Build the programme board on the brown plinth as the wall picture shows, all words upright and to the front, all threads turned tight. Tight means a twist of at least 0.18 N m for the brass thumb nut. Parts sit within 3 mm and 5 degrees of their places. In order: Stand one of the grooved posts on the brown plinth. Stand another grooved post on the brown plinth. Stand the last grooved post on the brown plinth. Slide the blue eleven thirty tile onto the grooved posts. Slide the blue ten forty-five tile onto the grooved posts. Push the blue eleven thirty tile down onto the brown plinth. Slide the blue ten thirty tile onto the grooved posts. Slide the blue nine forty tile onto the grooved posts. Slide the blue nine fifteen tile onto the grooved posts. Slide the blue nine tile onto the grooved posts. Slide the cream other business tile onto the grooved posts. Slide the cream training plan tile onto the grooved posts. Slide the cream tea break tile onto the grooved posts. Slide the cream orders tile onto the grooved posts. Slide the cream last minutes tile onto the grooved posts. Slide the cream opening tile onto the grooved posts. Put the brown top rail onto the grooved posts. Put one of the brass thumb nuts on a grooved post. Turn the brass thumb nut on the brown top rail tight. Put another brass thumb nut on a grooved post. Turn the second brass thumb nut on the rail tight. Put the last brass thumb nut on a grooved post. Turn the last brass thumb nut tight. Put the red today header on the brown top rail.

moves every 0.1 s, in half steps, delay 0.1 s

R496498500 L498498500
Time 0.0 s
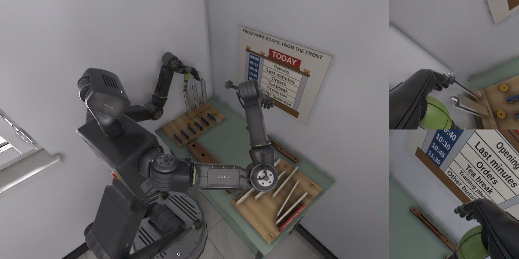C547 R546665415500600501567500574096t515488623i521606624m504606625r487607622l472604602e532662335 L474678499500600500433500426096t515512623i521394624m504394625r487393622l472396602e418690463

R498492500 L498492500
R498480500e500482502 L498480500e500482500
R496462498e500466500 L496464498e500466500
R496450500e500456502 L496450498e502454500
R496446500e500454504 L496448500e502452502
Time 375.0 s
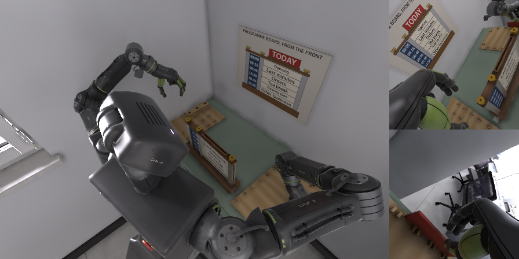C547 R569720324475592471562492422013t515533624i524561625m506560625r490540566l479539560e577630300 L453637430501600499402501480059t515490624i524416626m506416625r490460566l478461559e365628408

L404524489500436500500e406484405
L416550480498436502500e417484394
L433568474498442500500e433488396
L453582474500454500500e453486408
L472588479500468500500e469484429
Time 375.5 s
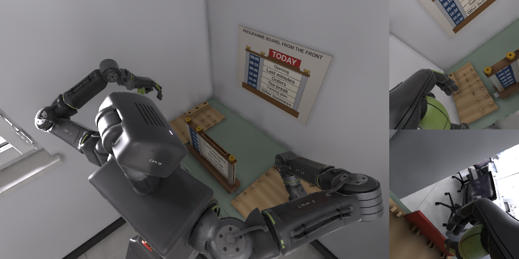C547 R569719324475592471562492422013t515533624i524561625m506560625r490540566l479539560e577630300 L431649426501600499428500431060t515491624i524416626m506416625r490460566l478461559e345623380

L486572485500484502500
L495548492
L500524498
L500506498500500500500
hold
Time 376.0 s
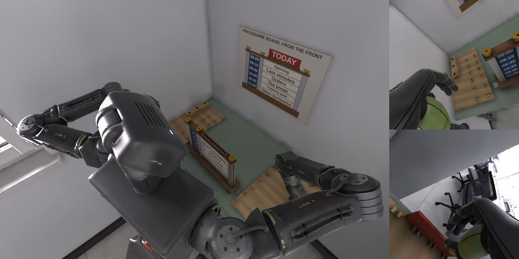C547 R569719324475592471562492422013t515533624i524561625m506560625r490540566l479539560e577630300 L428663423500600499436499423060t515491624i524416626m506416625r490460566l478461559e343621374

hold
hold
hold
R500520496
R498538496500502498500
R498540496
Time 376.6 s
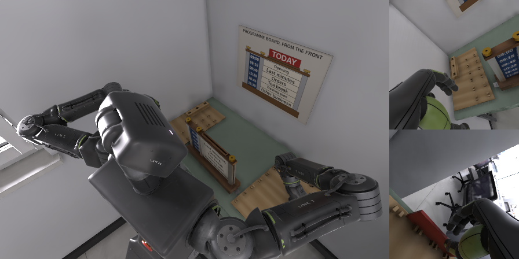C547 R569725324475592471562492422013t515533624i524561625m506560625r490540566l479539560e576632301 L428663423500600499436499423060t515491624i524416626m506416625r490460566l478461559e343621374

R500532498
R500518498
hold
hold
Rt500505500i500496500m500495500
hold
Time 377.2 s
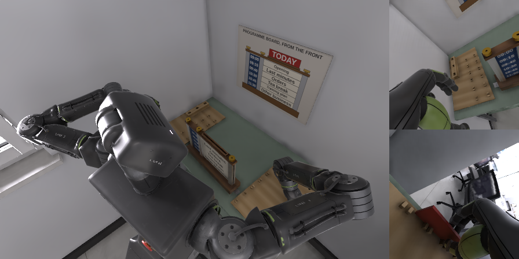C547 R569728324476592471562491422011t515534624i524560625m506560626r490540566l479539560e576635302 L428663423500600499436499423060t515491624i524416626m506416625r490460566l478461559e343621374

Ri500496500m500494500
Rt500504500i500495500m500494500
Rt500499500m500499499
Ri500495500
Rt500505499i499499500m500497499l500500499
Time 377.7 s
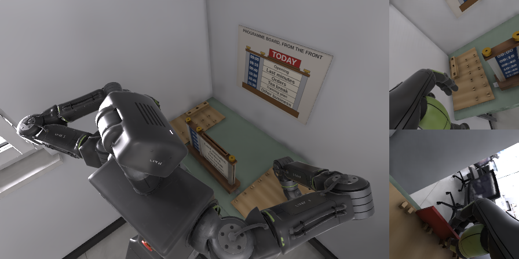C547 R569728324476592471562491422004t515535625i524554626m506555625r490540566l479539560e576635302 L428663423500600499436499423060t515491624i524416626m506416625r490460566l478461559e343621374

Rt501511497i499498498m500494498r500500498l500500498
Rt501514496i499497498m500493498r500500497l501500497
Ri499495498m499493497r500500497
Rr500500497l501501497
Rr500500497
Rr500500497l500500498
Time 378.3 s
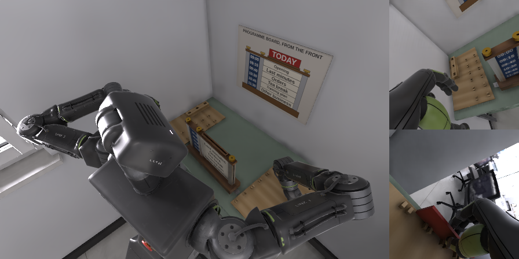C547 R569728324476592471562491422002t515537625i524554625m506553626r490540561l479540555e576635302 L428663423500600499436499423060t515491624i524416626m506416625r490460566l478461559e343621374

Rr500500497l500500498
hold
R500496498r500501497l500501498
R500484498
R500466498
R500438498r499501499l500501498
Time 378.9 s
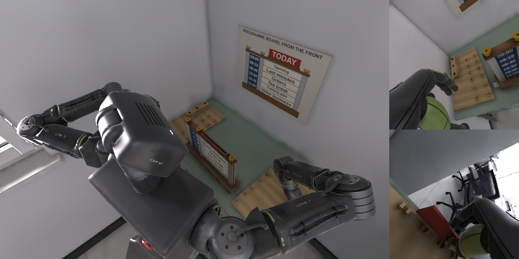C547 R569723324476592471562492422002t515537625i524554625m506553626r490541557l479541552e576633301 L428663423500600499436499423060t515491624i524416626m506416625r490460566l478461559e343621374

R498414500
R490394505500508502500e504438480
R481382512502516502500r500501499
R466382521504530502500
R453388531504542504500
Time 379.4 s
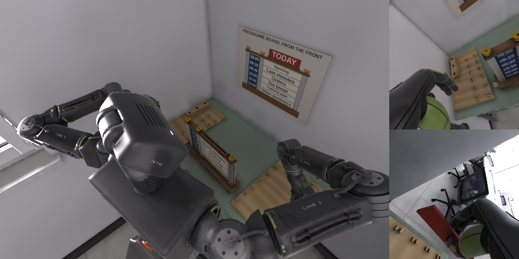C547 R565697327472593476552494415002t515537625i524554625m506553626r490542556l478542551e577618295 L428663423500600499436499423060t515491624i524416626m506416625r490460566l478461559e343621374

R440398540504550504500
R428410549506554503500e489460511
R421420558506556503500e486464521
R416430563506558503500e484466524 L500498498
R410438567508558501500
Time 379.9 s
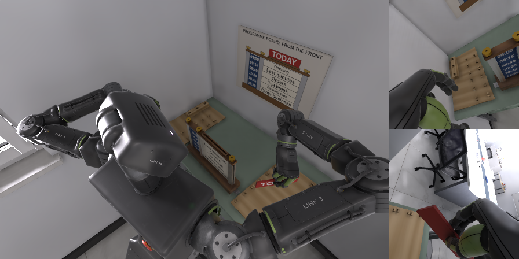C547 R542671343463593500499500400002t515537625i524554625m506553626r490542556l478542551e574607299 L428663423500600499436499423060t515491624i524416626m506416625r490460566l478461559e343621374

R408444569508556499500
R407448572508556499500
R407452574508558499500i499496498m500493496r500501500e477468528
R407456577508558499500e471466533
R407460579508558499500e468466537
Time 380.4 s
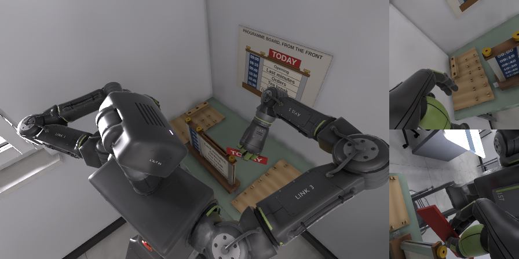C547 R520659362471593522454506411002t515537625i524555625m507553625r490543556l478542551e567599307 L428663423500600499436499423060t515491624i524416626m506416625r490460566l478461559e343621374

R408468581508554497500e462468542
R412476581508550497500e457470549
R425494574506538499500e459484550
R442514560504524500500
R464540540504514500500
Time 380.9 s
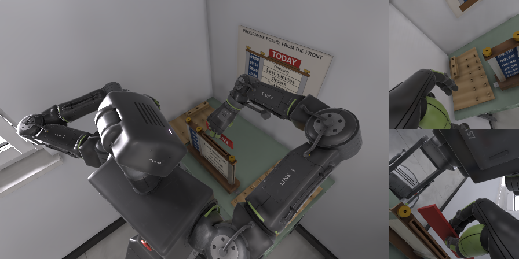C547 R498657384485593534424511436002t516537625i524555625m507553625r490543556l478542551e557593320 L428663423500600499436499423060t515491624i524416626m506416625r490460566l478461559e343621374

R480556522504508500500
R493556509502504502500
R500542500
R500520498
R500506498
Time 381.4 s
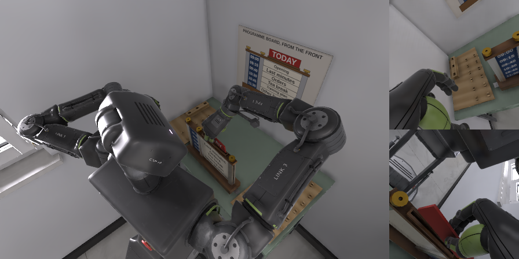C547 R496668386485592536422511438002t516537625i524555625m507553625r490543556l478542551e556598325 L428663423500600499436499423060t515491624i524416626m506416625r490460566l478461559e343621374

hold
hold
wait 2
R502496496
hold
R502498496
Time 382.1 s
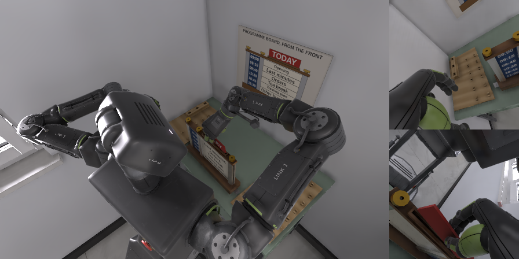C547 R496668386485592536422512438002t516537625i524555625m507553625r490543556l478542551e556598324 L428663423500600499436499423060t515491624i524416626m506416625r490460566l478461559e343621374

hold
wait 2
R498498496503496494500
R496498496507492489500
R496500496507492487500
R496500496507492489500
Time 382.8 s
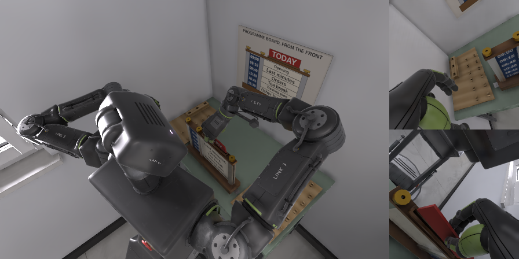C547 R496668386490592539426519435002t516537625i524555625m507553625r490543556l478542551e554596325 L428663423500600499436499423060t515491624i524416626m506416625r490460566l478461559e343621374

hold
R500498498502498498500t499512496i499496499m499493497
hold
hold
R502502496
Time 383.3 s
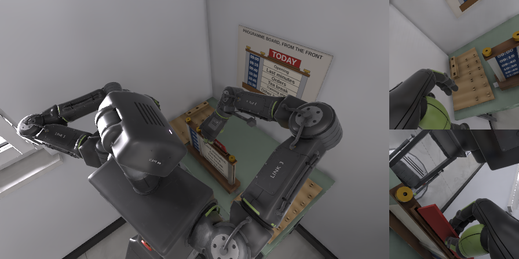C547 R496668386491591540428522434002t515537625i524555625m507553625r490543556l478542551e553595325 L428663423500600499436499423060t515491624i524416626m506416625r490460566l478461559e343621374

R502504496502500500500
R502506496
R502506496502500500500
R500506496
R500506496
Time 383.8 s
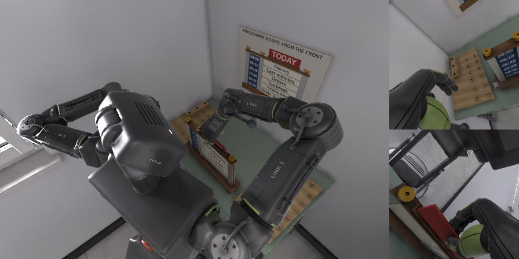C547 R496670386491591541428523434002t515537625i524555625m507553625r490543556l478542551e554595325 L428663423500600499436499423060t515491624i524416626m506416625r490460566l478461559e343621374

R500504498
R500502498498500498500
R500500496498500500500
R500500496496500504500m499492496
R504498498491500511500
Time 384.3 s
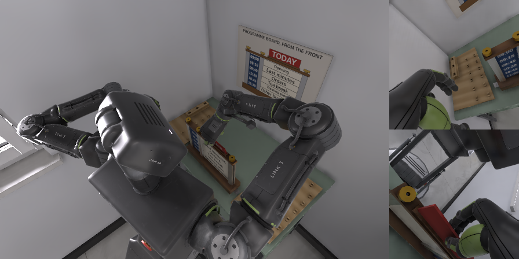C547 R496671385491591540428522434002t515537625i524555625m507553625r490543556l478542551e554596326 L428663423501600499436499423060t515491624i524416626m506416625r490460566l478461559e343621374

R508498501486502517500
R509500505484502522500
R509500505486500521500
R506504501491500513500
R502506498498500504500
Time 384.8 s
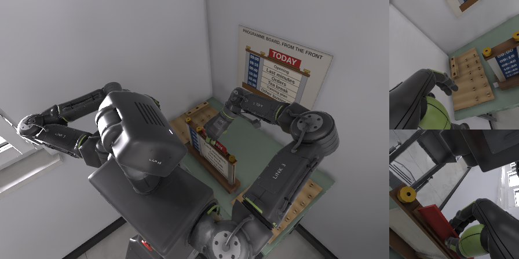C547 R497672386476593529426502433002t515537625i524555625m506553625r490543556l478542551e557606328 L428663423500600499436499423060t515491624i524416626m506416625r490460566l478461559e343621374

R500504498
hold
hold
hold
Rt500509497i500498499m499494497
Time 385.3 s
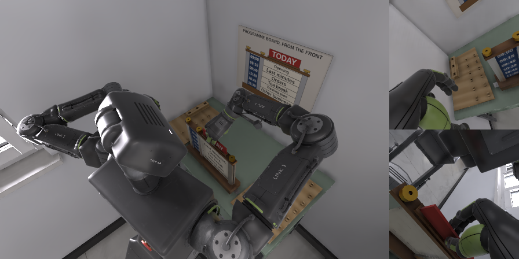C547 R497672387476593529426501433002t515537625i524555625m506553625r490543556l478542551e557606328 L428663423500600499436499423060t515491624i524416626m506416625r490460566l478461559e343621374

Rt500503499i500499500m500498499
Rt500499500i500501500m500501500
Rt500497500i500503500m500503500
Rt500495500i500505500m500505500
Rt500492500i500508500m500511500r500499502l500499504
Rt500496500i500506500m500508500r500498506l500499503
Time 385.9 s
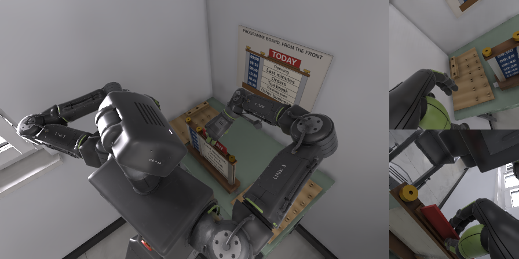C547 R497673387476593529426501433010t515533625i524559626m506557625r490543556l478542551e557606328 L428663423500600499436499423060t515491624i524416626m506416625r490460566l478461559e343621374

R500498496i500503500r500499504l501498506
Rl500499503
Rr500500502l500500503
R502496498l500500502
R500482498r500500502
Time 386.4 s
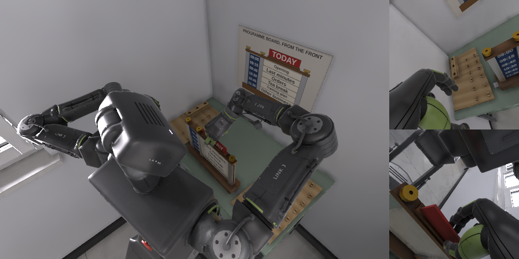C547 R497673386476593529426501433019t515530625i524563626m506564625r490541562l478540557e557606328 L428663423500600499436499423060t515491624i524416626m506416625r490460566l478461559e343621374

R500462496500498500500r500500502
R497446490500492500500r500500502l501500501
R492438485498484498500r500500502e484468500
R484448476496470496500e475472511
R479462466496456496500r500499501l500499501e468482521
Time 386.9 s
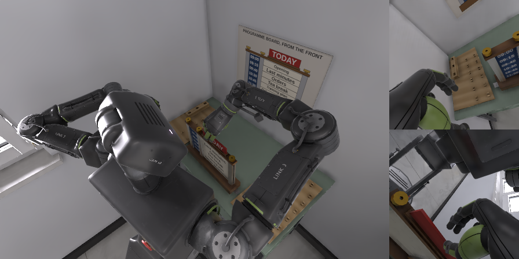C547 R496661384474593525432501426019t515530625i524563626m506564625r490541565l479540559e554600328 L428663423500600499436499423060t515491624i524416626m506416625r490460566l478461559e343621374

R478476462495446494500r500499501
R480484460495438492500t500495500i500505500m500505500
R480488460497436490500t500483500i500517500m500517500
R482492460497436490500t500480500i500520500m500519500
R482494458497436490500m500514500e469510529
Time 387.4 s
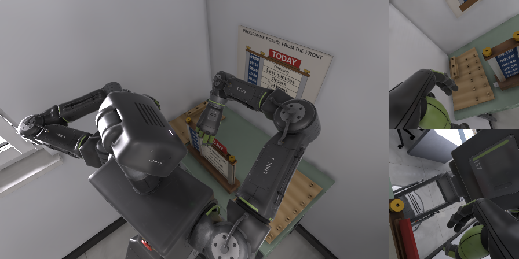C547 R490656373472596505487501401047t515516625i524578626m506578626r490540566l479539560e544597335 L428663423500600499436499423060t515491624i524416626m506416625r490460566l478461559e343622374

R484494455499436490500e479528530
R486494457501436490500e476518524
R486492457501436490500
R488490455503436492500e465474508
R489490453503438492500e468468501
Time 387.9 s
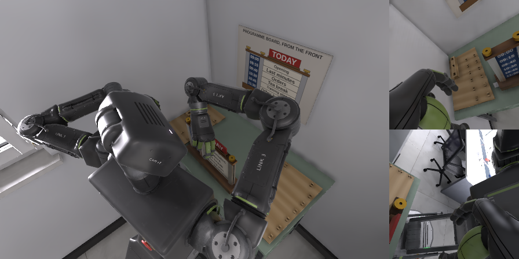C547 R486655362481598492541500409060t515509625i524584626m506584626r490540566l479539560e537598340 L428663423500600499436499423060t515491624i524416626m506416625r490460566l478461559e343621374

R493488452505438491500e472468499
R497486454505436493500e471450487
R502484456505436493500e470436477
R506482455507436493500e470428465
R508478457508438495500e473420448
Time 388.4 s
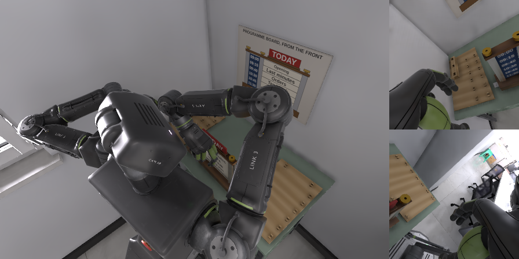C547 R486651349495599491589500454060t515509625i524584626m506584626r490540566l479539560e530583335 L428663423500600499436499423060t515491624i524416626m506416625r490460566l478461559e343621374

R514476460508438497500e475416432 L502498498
R519474464508436497500e486420419
R523470464508436499500e499432412
R531468467508444499500e528460421
R537466472506454499500e552486435
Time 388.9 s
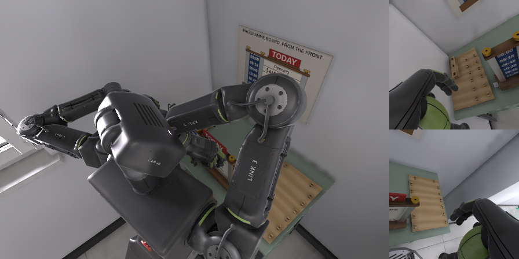C547 R491645340501600497600499506060t515509625i524584626m506584626r490540566l479539560e530565313 L428663423501600499436499423060t515491624i524416626m506416625r490460566l478461559e343621375

R538472480504470500500
R533484487502484500500
R519504492
R506518497500498500500
R500516500
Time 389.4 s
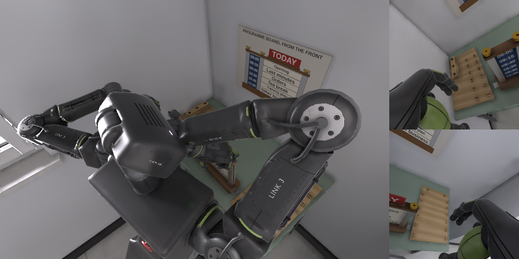C547 R498642336501600500597499526060t515509625i524584626m506584626r490540566l479539560e539566306 L428663423501600499436499423060t515491624i524416626m506416625r490460566l478461559e343621374

hold
hold
hold
hold
hold
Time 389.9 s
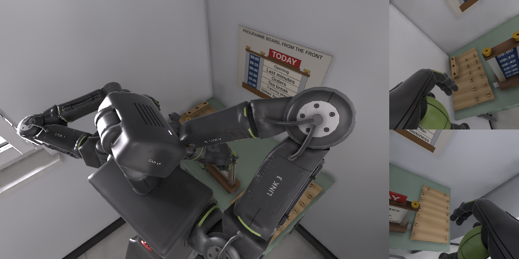C547 R498643336501600500597499526060t515509625i524584626m506584626r490540566l479539560e539566307 L428663423500600499436499423060t515491624i524416626m506416625r490460566l478461559e343621374

R502500500
hold
hold
hold
hold
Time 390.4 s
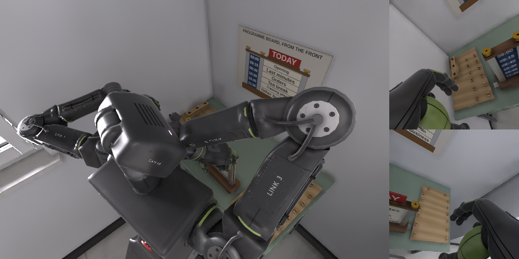C547 R498643336501600500597499526060t515509625i524584626m506584626r490540566l479539560e539566307 L428663423501600499436499423060t515491624i524416626m506416625r490460566l478461559e343621374

hold
hold
hold
hold
hold
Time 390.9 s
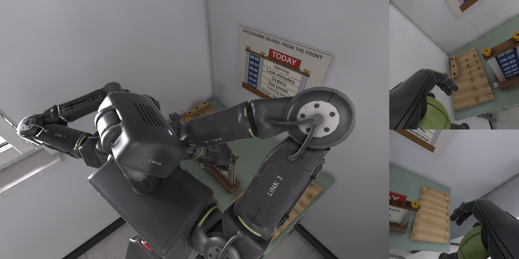C547 R498643336501600500597499526060t515509625i524584626m506584626r490540566l479539560e539566307 L428663423501600499436499423060t515491624i524416626m506416625r490460566l478461559e343621374

done
